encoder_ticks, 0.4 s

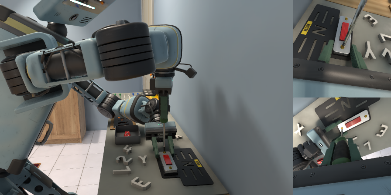R joints -46 130 83 116 -80 89 -93, 457 -218 163, 1 1 -100, -36 -93 -2, 29. L joints 74 -1 -60 79 -103 54 -45, 458 -214 20, -10 -86 -50, -99 12 -1, 42. Torso joints 378. Base. Camera 235 -927 381, 22 95 -22, 97 -23 -1
1524,3527,2992,3366,1141,3059,986,29,2889,2042,1361,2942,879,2666,1532,42,378,0,0,2048

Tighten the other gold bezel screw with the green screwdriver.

1512,3529,3005,3365,1136,3065,503,0,2890,2042,1361,2944,878,2667,1533,30,377,0,0,2048
